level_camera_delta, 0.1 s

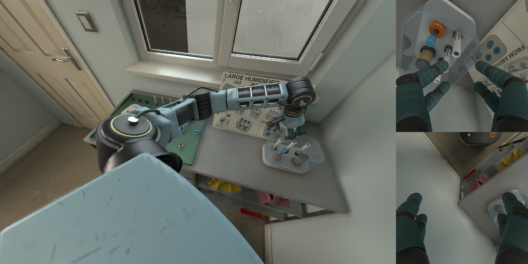R 421 271 -13, 0 100 0, -59 0 81, 112, tips 19 -66 131, 19 66 131, -19 66 131, -19 -66 131. L 375 441 352, 36 93 10, -27 0 96, 38, tips 19 27 131, 19 -27 131, -19 -27 131, -19 27 131. Base. Head 54 52. Camera 605, 0 79 61, 100 0 0

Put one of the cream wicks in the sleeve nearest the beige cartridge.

R500500500i500500500m500500500 L451495525501489500501t500501500i500500500m500500500r500501499 B500500500
